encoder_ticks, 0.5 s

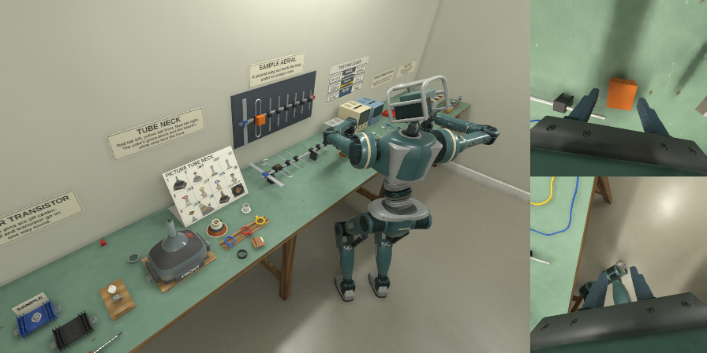R joints 94 80 -88 127 -86 94 -111, 341 -323 185, 0 0 -100, -37 -93 0, 40. L joints 75 10 -82 59 -105 86 0, 563 54 53, 0 -1 -100, 75 66 0, 68. Torso joints 349. Base. Camera -1095 842 1113, 79 -10 -60, -12 -99 1
3116,2957,1047,3495,1072,3119,790,40,2897,2166,1115,2720,849,3027,2044,68,349,0,0,2048

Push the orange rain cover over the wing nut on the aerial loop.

3116,2957,1047,3495,1072,3119,790,40,2871,2144,1105,2662,833,2988,2056,68,349,0,0,2048
